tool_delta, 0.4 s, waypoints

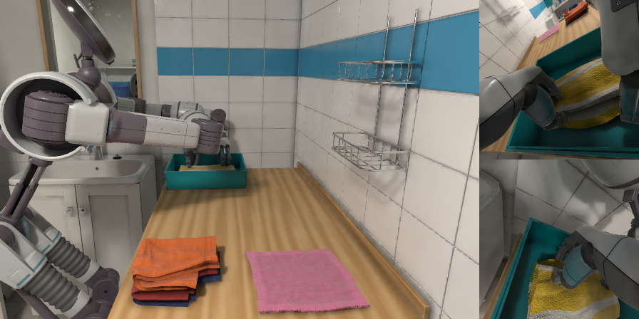R -248 482 1688, -1 100 -7, 23 7 97, 34, tips 21 30 153, 30 85 154, 6 85 154. L -87 483 1705, 1 100 -4, -37 4 93, 36, tips 21 -30 153, 30 -87 154, 5 -86 155. Base. Camera 543, 0 26 96, 100 -1 0

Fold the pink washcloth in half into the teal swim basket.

R495486428495501505502t500500500i500501500m500501500 L501489427500500494501t500500500i500500500m500499500 B500500500
